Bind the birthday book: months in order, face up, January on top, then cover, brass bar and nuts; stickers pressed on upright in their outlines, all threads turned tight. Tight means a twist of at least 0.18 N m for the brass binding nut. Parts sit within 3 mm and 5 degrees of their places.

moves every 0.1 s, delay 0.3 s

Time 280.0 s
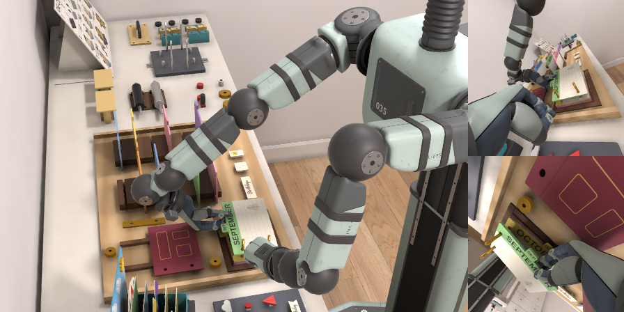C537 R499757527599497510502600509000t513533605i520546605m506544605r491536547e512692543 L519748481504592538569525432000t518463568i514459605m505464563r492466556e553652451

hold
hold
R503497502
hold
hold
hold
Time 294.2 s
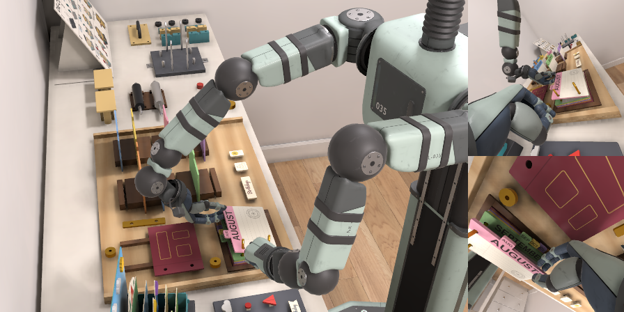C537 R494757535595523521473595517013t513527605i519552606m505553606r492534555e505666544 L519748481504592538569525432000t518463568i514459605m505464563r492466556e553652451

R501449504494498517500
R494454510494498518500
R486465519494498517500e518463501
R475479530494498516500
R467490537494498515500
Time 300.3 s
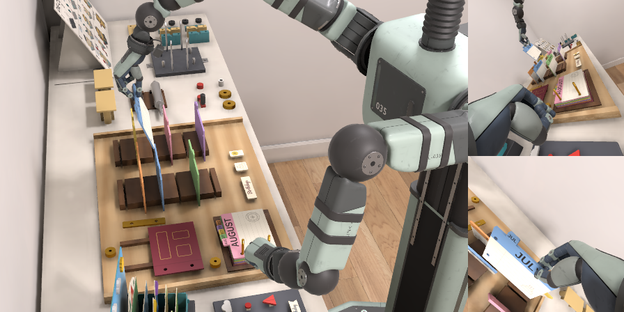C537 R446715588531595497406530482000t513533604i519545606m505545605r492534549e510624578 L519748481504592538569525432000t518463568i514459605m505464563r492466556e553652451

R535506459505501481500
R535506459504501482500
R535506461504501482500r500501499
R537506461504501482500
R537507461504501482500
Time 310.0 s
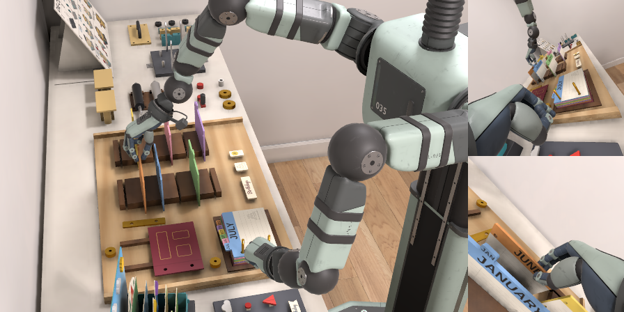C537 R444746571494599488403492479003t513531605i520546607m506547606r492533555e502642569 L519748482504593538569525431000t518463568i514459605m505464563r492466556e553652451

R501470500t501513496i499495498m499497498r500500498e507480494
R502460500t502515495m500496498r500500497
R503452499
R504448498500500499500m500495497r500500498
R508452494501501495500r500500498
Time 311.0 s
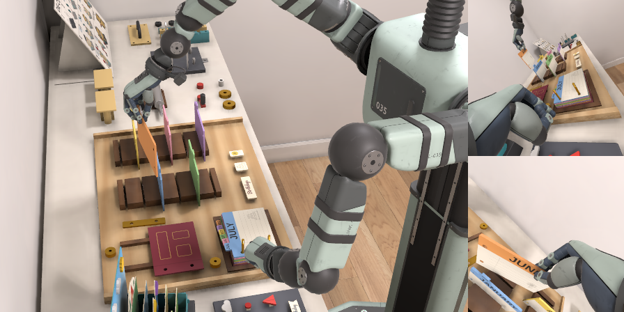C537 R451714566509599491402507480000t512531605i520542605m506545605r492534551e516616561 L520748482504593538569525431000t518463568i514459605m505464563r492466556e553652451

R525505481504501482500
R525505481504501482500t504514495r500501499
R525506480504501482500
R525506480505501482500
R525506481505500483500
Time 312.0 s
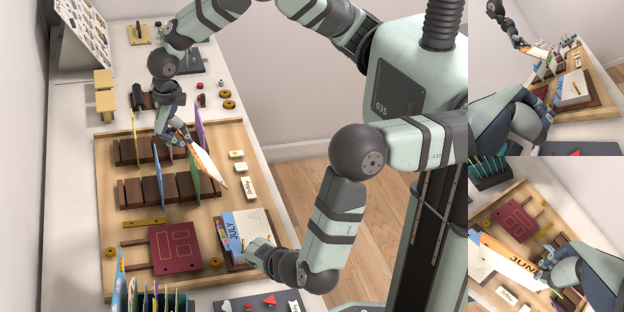C537 R479719546569572506429569489000t512532605i520542605m506545605r492535547e518620547 L519748481504592538569525432000t518463568i514459605m505464563r492466556e553652451

R524511482504501483500
R523514483504501482500
R521518484504501482500
R519524485504501482500
R516530486503501483500
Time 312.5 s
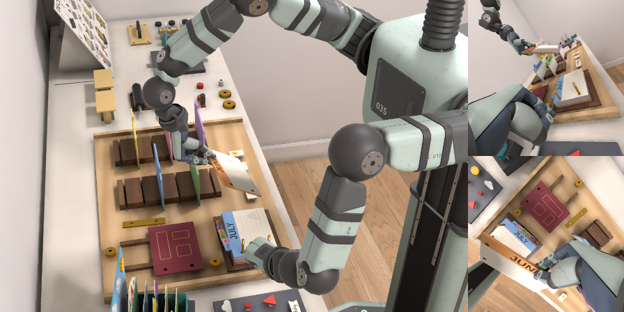C537 R492723536589544510456590497000t512532605i520542605m506545605r492535547e512630547 L520748481504592538569525432000t518463568i514459605m505464563r492466556e553652451

R512535488503501484500
R508535490503501486500
R505532493502501489500
R503522497501501493500
R503509500
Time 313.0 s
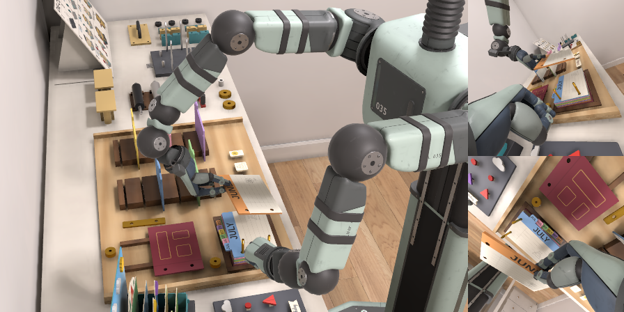C537 R499739528599513511486599504000t512532605i520542606m506545605r492535547e503656550 L519748481504593538569525432000t518463568i514459605m505464563r492466556e553652451

hold
hold
hold
R500503500507503499500
R500508501513507497500
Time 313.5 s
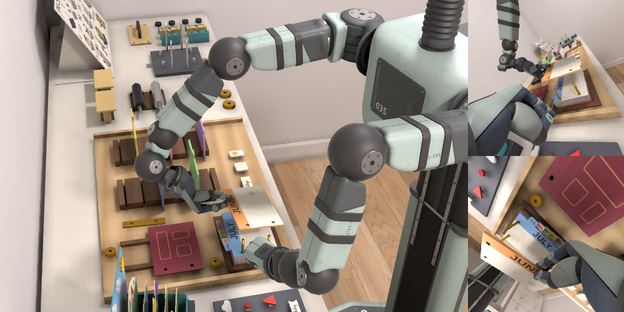C537 R500745528599507510492600505000t512532605i520542606m506545605r492535547e502665551 L520748481504593538569525431000t518463568i514459605m505464563r492466556e553652451

R501510501512506497500
R502509501508504498500
R502509500505502500500
R502509500503500501500
R503512500505500502500
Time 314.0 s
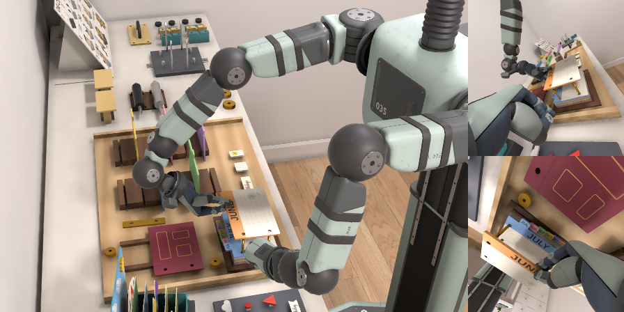C537 R499749527600502503497598522000t513532605i521542606m506545605r492535547e503673551 L519748481504592538569525432000t518463568i514459605m505464563r492466556e553652451

R503513500508501503500t504514495i498496498r499501500
R503509500506501502500
hold
hold
hold
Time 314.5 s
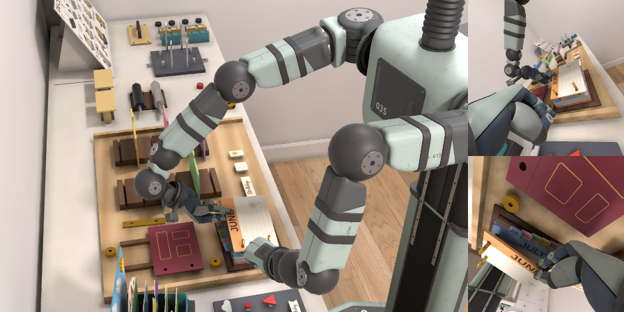C537 R500755527600505502495595532000t513532605i520543606m506545604r491536547e505679548 L519748481504592538569525432000t518463568i514459605m505464563r492466556e553652451

hold
hold
R502499501
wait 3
Rt502507498i500498500m499498499
Rt499500500i500501500m500499500
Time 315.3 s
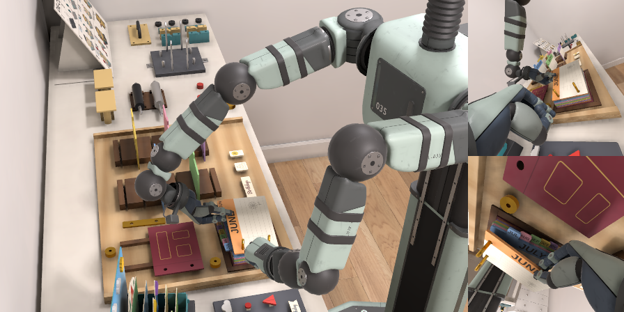C537 R500755527600505502495595532000t513532605i520543606m506545604r491536547e505679548 L519748481504592538569525432000t518463568i514459605m505464563r492466556e553652451

Rt500499500m500501500
Ri499500500
Rt501499500i499501501m500501500
Rm500502500
Rt500495500i499504500m500505500
Ri500508500m500507500r500499504
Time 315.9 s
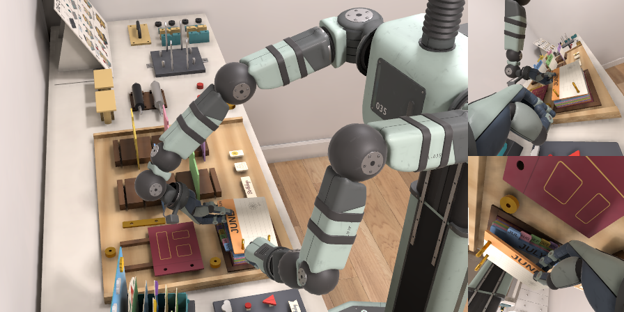C537 R500755527600505502495595532004t513530605i519545606m506546605r491536547e505679548 L519748481504592538569525432000t518463568i514459605m505464563r492466556e553652451

Ri501509500m500505500r501498505
Rt500499500i501508500r501498506
Rt500501500i501503499r500499505
Rr500499503
R499498506500500503500
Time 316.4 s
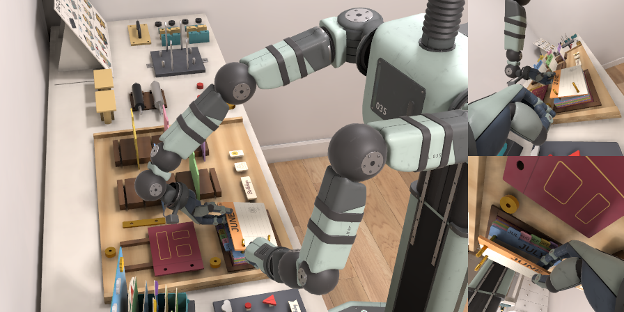C537 R500755527600505502495595532015t512525605i519552606m506553605r492535552e505679548 L519748481504592538569525432000t518463568i514459605m505464563r492466556e553652451

R492497515498500509500r500500501
R487496522497500514500
R485496525497500516500
R488487520497499516500t500498500i500502500m500502501
R494470511496497517500
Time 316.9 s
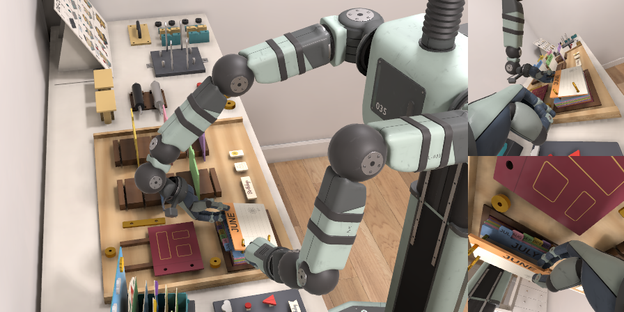C537 R496755533599517501484594530014t512526605i520552606m506553605r492534555e503670549 L519748481504592538569525432000t518463568i514459605m505464563r492466556e553652451

R499457504496495518500e517436477
R502451502497495518500e526438474
R502454506497495518500e529445479
R501463515497495518500
R498474529496495518500
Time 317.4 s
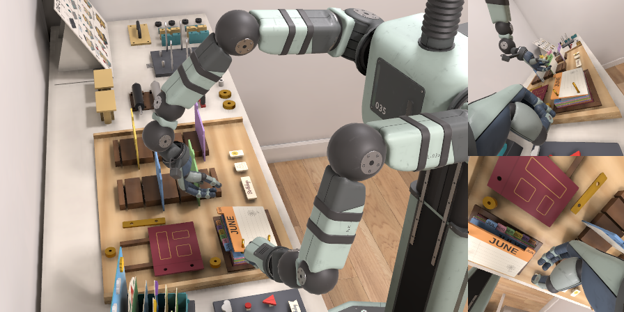C537 R492737539586551504450584520017t512524605i520554606m506555606r492534555e510640541 L520748481504592538569525432000t518463568i514459605m505464563r492466556e553652451

R496486542495494516500
R494493550495494516500
R494496553495495517500
R495497554494495517500
R496498554494495517500
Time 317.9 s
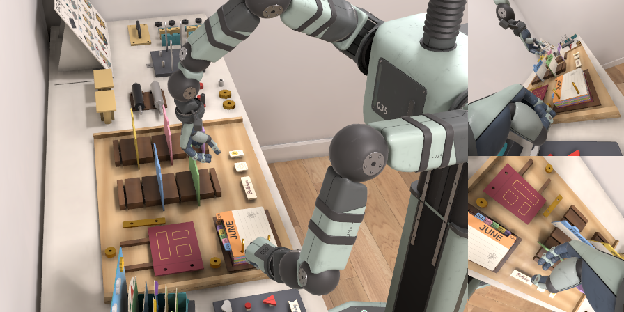C537 R490728556567574506426566509018t512524605i520554606m506555606r492534555e520622539 L520748481504592538569525432000t518463568i514459605m505464563r492466556e553652451

R495498555495495518500
R495498555495495517500
R495497556495495517500e489501555
R495498556494495517500e493504561
R495498554494495517500
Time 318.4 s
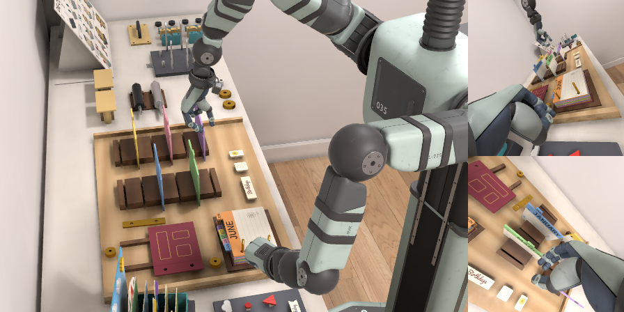C537 R485728585539592502408539495018t512524605i520554606m506555606r492534555e515617560 L520748481504592538569525432000t518463568i514459605m505464563r492466556e553652451

R496498554495495518500
R497503550495495517500
R498512542495495515500
R499519531496496512500
R500523518497497509500
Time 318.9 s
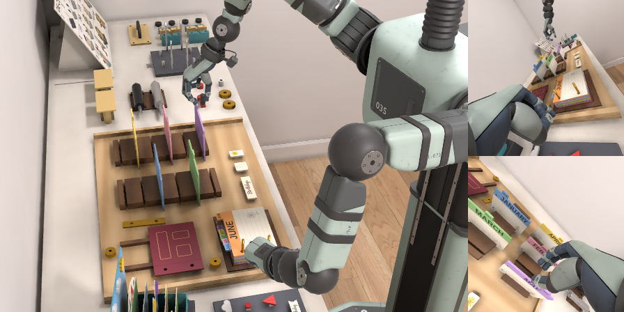C537 R480728614508599493402507484018t512524605i520554606m506555606r492534555e515622596 L519748482504593538569525431000t518463568i514459605m505464563r492466556e553652451

R500518508
R501508502500500502500
hold
hold
hold
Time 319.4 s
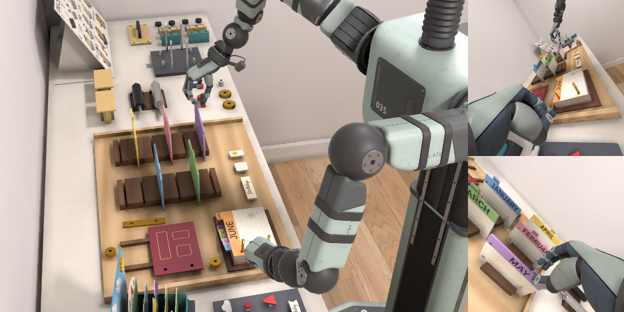C537 R479738624495599488402492479018t512524605i520554606m506555606r492534555e518634613 L519748482504593538569525431000t518463568i514459605m505464563r492466556e553652450

hold
hold
R501500499
hold
R501499499
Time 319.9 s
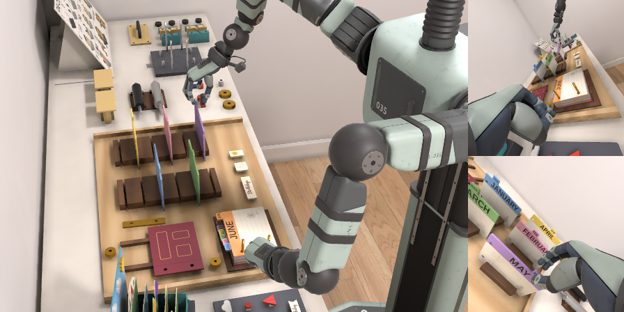C537 R479738624494599488402492480018t512524605i520554606m506555606r492534555e518634613 L519748482504593538569525432000t518463568i514459605m505464563r492466556e553652450

hold
hold
R500507499499499501500
R499515499
R500518499
R501516499
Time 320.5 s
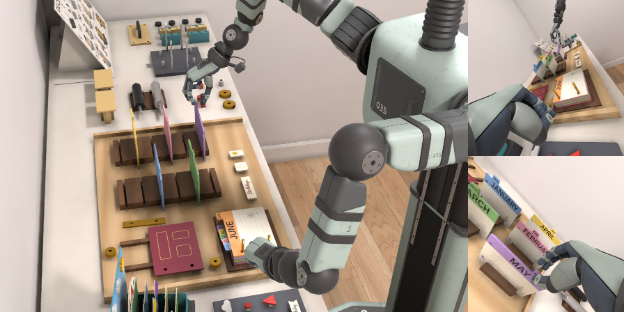C537 R478739624494599488403491479018t512524605i520554606m506555606r492534555e518636614 L519748481504592538569525432000t518463568i514459605m505464563r492466556e553652450

R501509499
hold
hold
R502499500t500504500i500497500m500497500
Rt500507500i500494500m500494500
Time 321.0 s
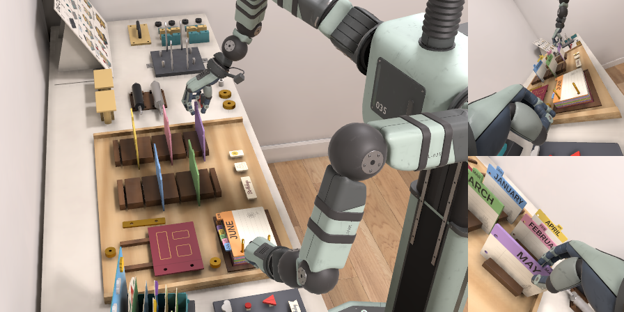C537 R478746623494599487403491479018t512524605i520554606m506555606r492534555e518641617 L519748482504593538569525431000t518463568i514459605m505464563r492466556e553652450

hold
Rt500507499i500494499m500494499
Rt500506499i500494499m500494499
Rt500506500i500494500m500494500
R501497499t501500500i500501500m500497500
